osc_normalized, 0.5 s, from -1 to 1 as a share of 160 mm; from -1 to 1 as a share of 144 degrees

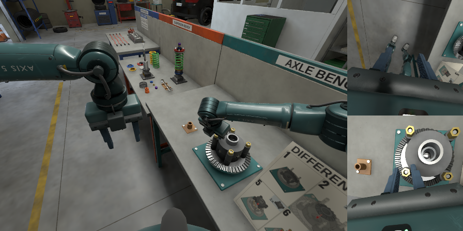R 562 -182 146, 32 -34 -88, -74 -67 -1, 26. L 386 133 310, 0 0 -100, 36 -93 0, 58. Base. Camera 114 0 621, 77 0 -64, 0 -100 0

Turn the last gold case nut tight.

[0.001, -0.002, -0.007, 0.061, 0.075, 0.081, 0.54, 0.000, 0.000, 0.000, 0.000, 0.000, 0.000, -0.06, 0.000, 0.000, 0.000]
